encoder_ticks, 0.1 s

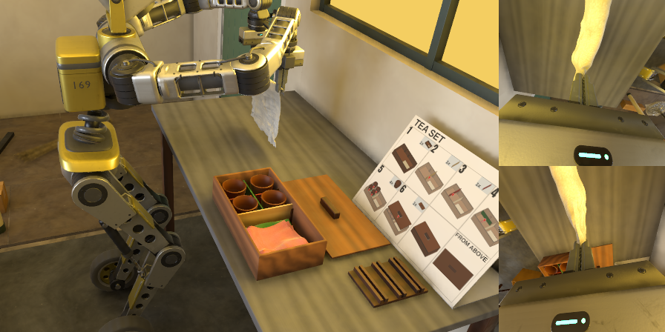R joints 101 27 -83 80 -82 103 -38, 496 -126 250, 0 0 -100, 100 4 0, 2. L joints 105 21 -88 79 102 -99 -28, 487 75 252, 0 0 -100, -100 -4 0, 2. Torso joints 364. Base. Camera -58 -1337 803, 31 79 -53, 94 -32 7
3192,2360,1105,2963,1110,3225,1616,2,3237,2286,1046,2950,3209,919,1728,2,364,0,0,2048

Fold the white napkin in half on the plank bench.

3188,2363,1104,2967,1107,3221,1616,0,3233,2287,1045,2953,3206,923,1730,4,364,0,0,2048
